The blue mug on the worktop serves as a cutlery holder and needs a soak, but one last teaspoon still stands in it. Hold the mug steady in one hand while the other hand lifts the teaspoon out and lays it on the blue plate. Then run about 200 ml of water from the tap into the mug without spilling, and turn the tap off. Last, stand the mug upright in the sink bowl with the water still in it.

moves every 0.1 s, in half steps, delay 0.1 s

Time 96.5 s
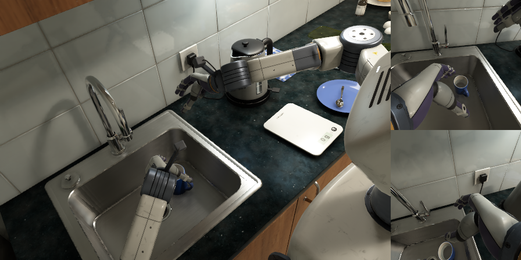C545 R471648431430571488483500599074t515502624i524591625m506592625r490540566l478539559e592612422 L463678387536583543576500435096t515512623i521395624m504394625r487393622l473398604e439668276

L512470492497484502500
L508486497498492501500
hold
L500500500
hold
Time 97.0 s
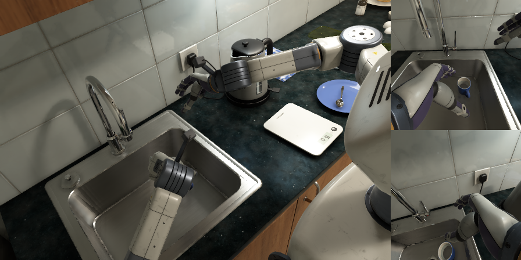C545 R471648431430571488483500599074t515502624i524591625m506592625r490540566l478539559e592612422 L465671385528584547585501447096t515512623i521395624m504394625r487393622l473398604e441668281

hold
hold
hold
hold
hold
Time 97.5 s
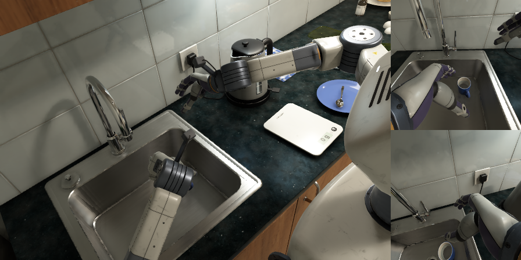C545 R471648431430571488483500599074t515502624i524591625m506592625r490540566l478539559e592612422 L465671385529584547585501447096t515512623i521395624m504394625r487393622l473398604e440668281

hold
hold
hold
hold
hold
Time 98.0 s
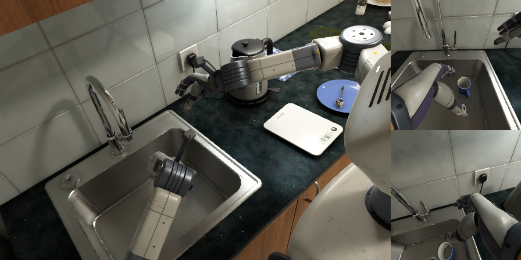C545 R471648431430571488483500599074t515502624i524591625m506592625r490540566l478539559e592612422 L465671385529584547585501447096t515512623i521395624m504394625r487393622l473398604e440668281

hold
hold
hold
hold
hold
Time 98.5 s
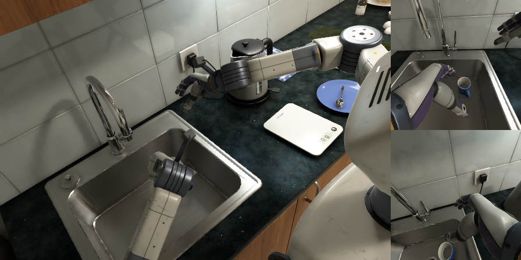C545 R471648431430571488483500599074t515502624i524591625m506592625r490540566l478539559e592612422 L465671385529584547585501447096t515512623i521395624m504394625r487393622l473398604e440668281

done
